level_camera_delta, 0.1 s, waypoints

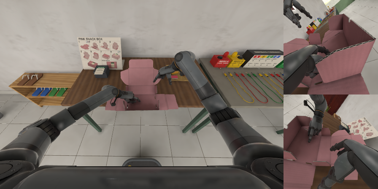R 150 489 512, 1 100 -1, -95 1 32, 71, tips 17 -13 122, 29 105 124, 6 44 75, -13 41 66. L -80 646 436, 17 98 5, -94 18 -29, 0, tips 35 -77 95, 30 -110 120, 6 -40 65, -13 -38 59. Base. Head 0 52. Camera 1425, 0 78 62, 100 0 0

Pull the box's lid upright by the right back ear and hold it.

R496508505500500501495t500504501i500495501m500499500r500500500 L498518498497500508500t500500500i498516505m500500500r500500500 B500500500
